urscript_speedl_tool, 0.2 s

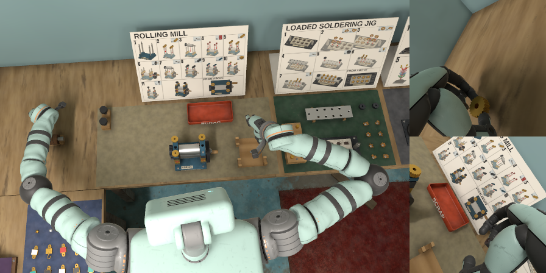R 168 1153 410, 1 100 -1, -43 1 90, 23, tips 13 15 90, 13 64 92, 5 37 62. L -628 1353 525, 0 100 0, 90 0 -44, 10, tips 15 -23 90, 15 -54 91, 6 -37 55. Base. Camera 1364, 0 95 32, 100 -1 0

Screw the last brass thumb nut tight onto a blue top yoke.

speedl(in_tool([0.000, 0.000, 0.000, 0.00, 0.00, 0.00]), a=5) # right
rq_move(183) # right
set_thumb([0.000, 0.000, 0.000]) # right
set_index([0.000, 0.000, 0.000]) # right
set_middle([0.000, 0.000, 0.000]) # right
speedl(in_tool([0.017, 0.087, -0.131, 0.00, 0.00, 0.25]), a=5) # left
rq_move(255) # left
set_thumb([0.000, 0.000, 0.000]) # left
set_index([0.000, 0.000, 0.000]) # left
set_middle([0.000, 0.000, -0.007]) # left
set_base([0.000, 0.000, 0.00])
